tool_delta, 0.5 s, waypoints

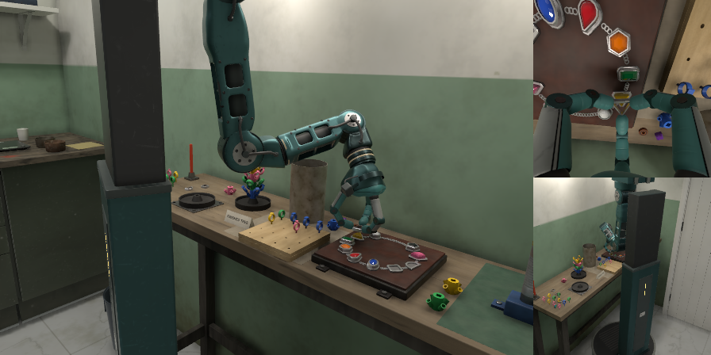R 226 357 847, 0 100 0, -42 0 91, 26, tips 0 -22 136, 18 10 137, -18 10 137. Base. Camera 1254, 1 27 96, 100 -3 0

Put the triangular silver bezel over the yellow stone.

R500499508500500502485t500503499i497499499m502498499 B500500500
